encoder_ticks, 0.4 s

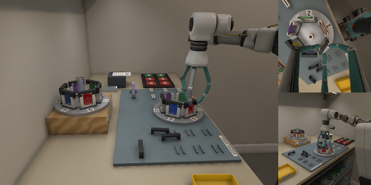R joints 97 48 -76 136 98 -100 -33, 454 -127 100, 1 0 -100, -52 85 -1, 36, tips 0 -24 200, 21 12 200, -21 13 200. Torso joints 240. Base. Camera 679 570 414, -2 -93 -37, -100 2 0
3148,2598,1188,3600,3168,906,1674,36,0,-24,200,21,12,200,-21,13,200,240,0,0,2048

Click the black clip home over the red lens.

3142,2600,1184,3602,3159,910,1673,26,0,-19,200,17,9,200,-16,10,200,240,0,0,2048
